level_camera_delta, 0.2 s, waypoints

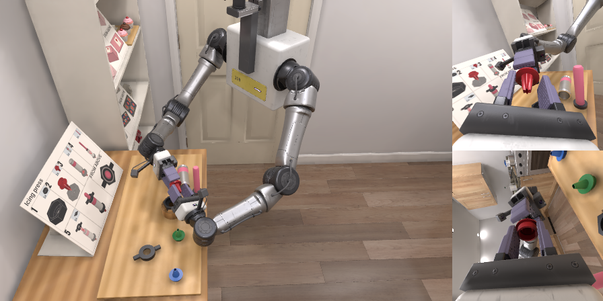R -171 833 803, 54 23 -81, -19 97 15, 34. L -149 843 772, -54 -23 81, 66 48 58, 42. Base. Camera 1031, 1 65 76, 100 -1 0

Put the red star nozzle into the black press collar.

R500500500500500500497 L500500500500500500509 B500500500
